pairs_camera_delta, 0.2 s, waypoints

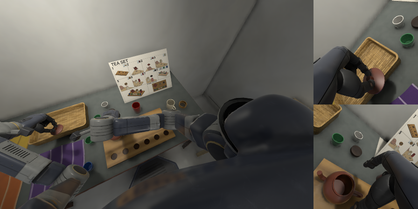R -234 109 562, -1 55 83, -39 -77 51, 91, tips 15 -8 124, 23 95 127, 6 101 125, -10 40 66, -21 39 60. L -531 119 535, 0 55 83, 8 83 -55, 1, tips 18 -35 124, 18 -57 125, 6 -45 62, -10 -42 56, -22 -42 51. Base. Head -25 56. Camera 674, 0 -56 -83

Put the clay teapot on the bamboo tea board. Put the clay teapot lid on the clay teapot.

R: position x=+77 y=-41 z=+21 rotation rx=-0.2 ry=+5.4 rz=+7.2 grip=-4 thumb thumb_x=+0 thumb_y=+4 thumb_z=+0 index index_x=+0 index_y=+4 index_z=-2 middle middle_x=+0 middle_y=-3 middle_z=+0 ring ring_x=+0 ring_y=+0 ring_z=+0 little little_x=-1 little_y=+0 little_z=+0 | L: position x=+18 y=-1 z=+0 rotation rx=-0.3 ry=-0.2 rz=+0.1 grip=-1 thumb thumb_x=+1 thumb_y=-16 thumb_z=-5 index index_x=+1 index_y=+16 index_z=-6 middle middle_x=+0 middle_y=+1 middle_z=+1 ring ring_x=+0 ring_y=+0 ring_z=+0 little little_x=+0 little_y=+0 little_z=+0
